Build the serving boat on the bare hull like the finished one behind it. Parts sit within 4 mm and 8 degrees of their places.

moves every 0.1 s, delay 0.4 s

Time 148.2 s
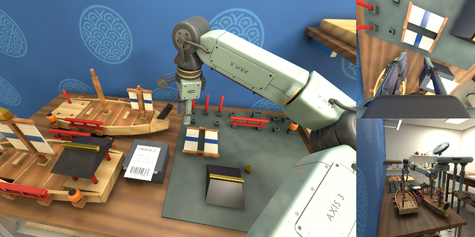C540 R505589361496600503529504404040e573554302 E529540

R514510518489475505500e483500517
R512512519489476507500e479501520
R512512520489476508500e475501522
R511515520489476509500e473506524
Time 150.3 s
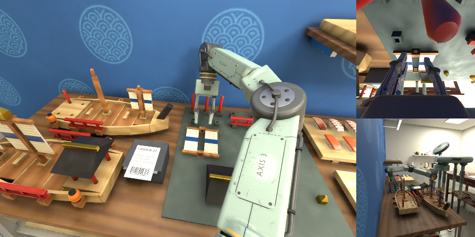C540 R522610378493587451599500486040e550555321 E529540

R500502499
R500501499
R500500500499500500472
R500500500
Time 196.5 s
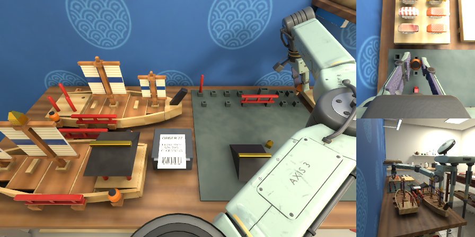C545 R611593390551586501502500400024e568551300 E500546

R437490504498494503500e490494509
R437491504498493503500
R436491504498492503500
R437491504498492503500
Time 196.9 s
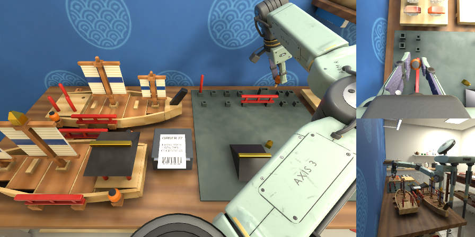C545 R585586391549587504506502400024e565545300 E500546

R435492505498491502500
R438492505499491502500
R436492504499490502500
R437491504499490502500
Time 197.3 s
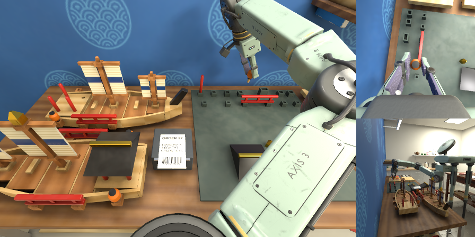C545 R558581392545589507517499401024e560543305 E500546

R437492504499490502500
R438491504499490502500
R437491503499490502500e470499520
R436490503500490501500
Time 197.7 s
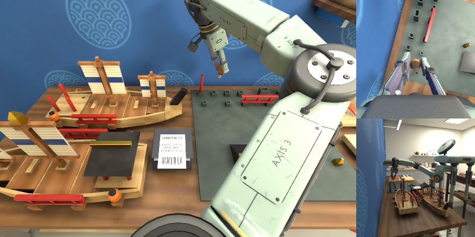C545 R530578393542590512531498405024e550540312 E500546

R436491504501490501500
R438490503501490501500
R438491503501489500500
R436491503501489500500
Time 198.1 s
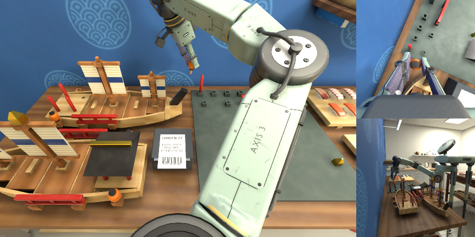C546 R499573394537591517547498412024e536538320 E500546

R437492502502489500500
R436494502502489500500
R438496502502490500500
R436499501502490499500
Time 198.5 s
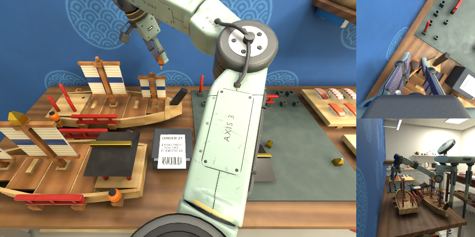C545 R475570395535591523558498419024e519537326 E500546

R436502500503490499500
R438506500503490499500
R440511500502491499500
R441518500502491499500
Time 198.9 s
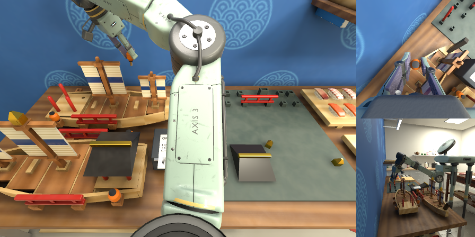C546 R447567396531590530570500428024e497537328 E500546

R442524499503491499500
R445530499502492499500
R451535499502493499500
R463536499502494499500
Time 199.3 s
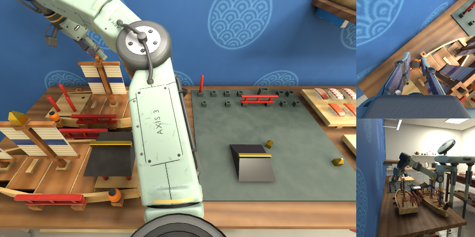C545 R421571395528589536579500439024e475541327 E500546

R476532499501495500500
R488524500501497501500
R495517500
R499508501500499500500
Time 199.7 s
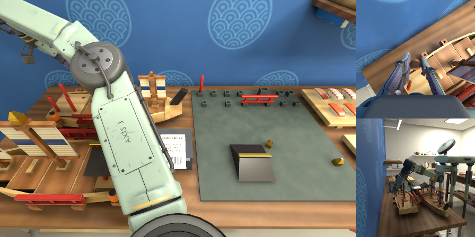C546 R398584394526587542586500448024e458550323 E500546

R500503500
hold
hold
hold
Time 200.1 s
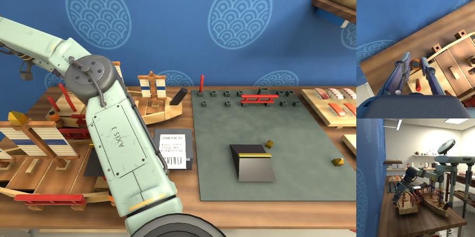C546 R393593393524587544587501451024e457553324 E500546

hold
R501501501
R501503502500501500500
R500504501
R499505500
R500509500
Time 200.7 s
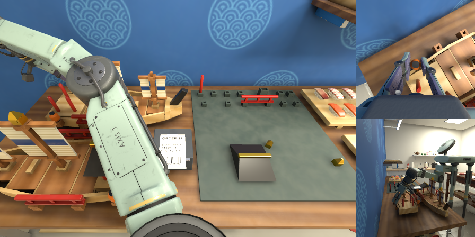C546 R393594393524587544588500452024e457553324 E500546

R500512500
R500511500
R500508500
hold
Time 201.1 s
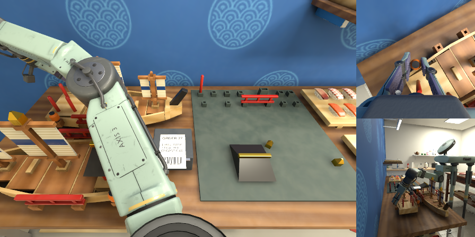C545 R393596394524587543587500451024e457555325 E500546

hold
hold
hold
R500501500500500500512
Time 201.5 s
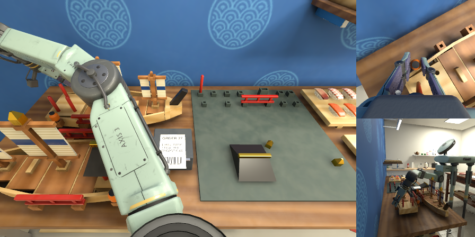C545 R393600394524587544587500451024e458556325 E500546

hold
hold
hold
R499496498
R497490495
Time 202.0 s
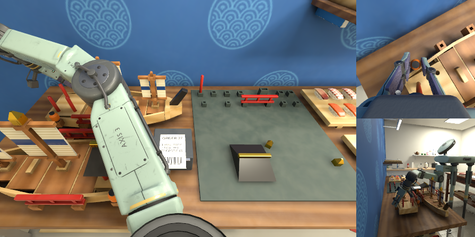C546 R393600394524587544587500451032e458556325 E500546

R496483492500500501491
R496478490499502502500
R502474492499504503500
R512474495498506505500
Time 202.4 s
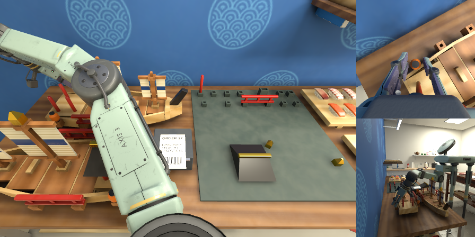C546 R393598393524587544587500451036e458555325 E500546

R527476501497509507500
R541478507495512509500e538491512
R549482510493514511500
R554485510492516511500
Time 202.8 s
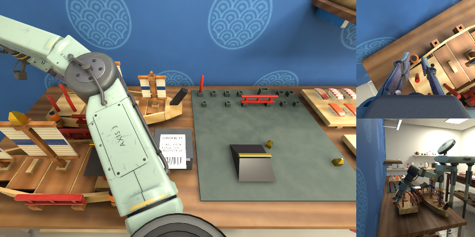C545 R394588389522588541585504447028e460550324 E500546

R557487508492518511500
R557489506492519510500
R555491504492519509500
R556493503491520509500
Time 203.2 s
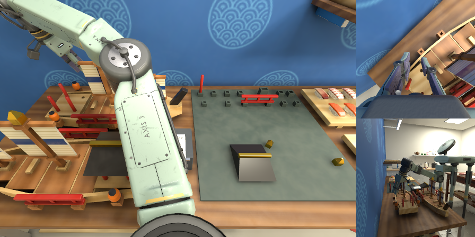C546 R414579393515594529571510430027e478546330 E500546

R556495503491520508500
R556497503492520507500
R556500503493520505500
R558503504494521504500
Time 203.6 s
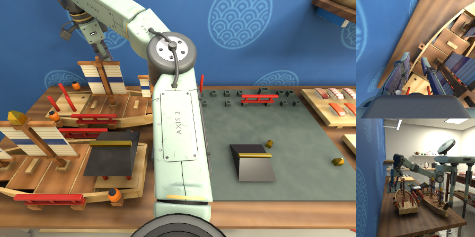C545 R438575395507599514546509412027e499545332 E500546

R558505504496521502500
R558507504498520501500
R558509505499520500500
R558509506499520500500
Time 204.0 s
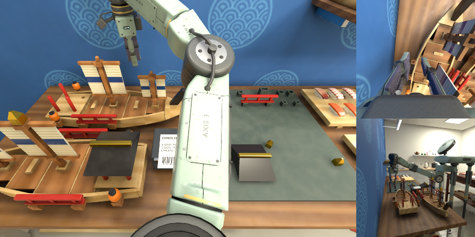C545 R463574397500600502516502401027e516546331 E500546

R559509507500519499500
R559508507500518499500
R558508508500518500500
R554509508500516500500
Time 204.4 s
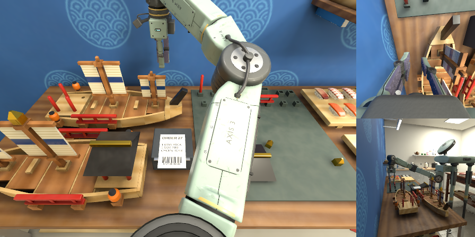C545 R489578400499600500485500401027e532548327 E500546

R542512506500512499500
R528515504500508499500
R515516503500505500500
R506514502500503500500
